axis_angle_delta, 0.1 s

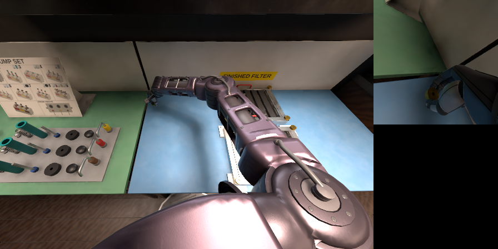R 650 -21 53, 1 0 -100, 93 35 1, 18, tips 13 24 104, 20 56 105, 6 54 105, -8 34 49, -18 34 44. Base. Head -20 56. Camera 119 -25 574, 53 -19 -83, -34 -94 0

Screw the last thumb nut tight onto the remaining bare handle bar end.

position: -2.7 -3.0 2.2; rotation: 0.01 0.02 1.00 3.0; gripper: 0.4; thumb: 0.1 1.6 -0.5; index: -0.1 -0.8 -0.2; middle: -0.1 -0.8 -0.4; ring: 0.0 0.1 -0.1; little: 0.0 0.0 0.0
base: 0.0 0.0 0.0
head: 0.1 -0.1
